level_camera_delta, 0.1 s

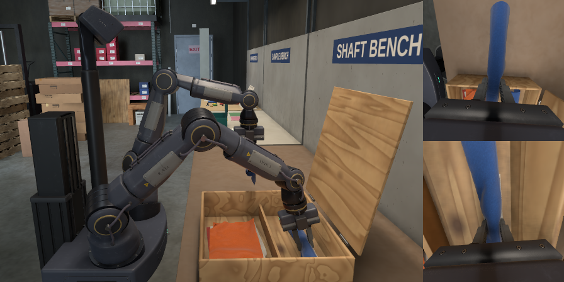R 280 546 911, 26 97 0, 97 -26 1, 26. L 138 359 1219, 1 100 0, 100 -1 -2, 26. Base. Camera 1374, 0 23 97, 100 1 0

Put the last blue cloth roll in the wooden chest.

R500501500499500500520 L500498500500500500474 B500500500
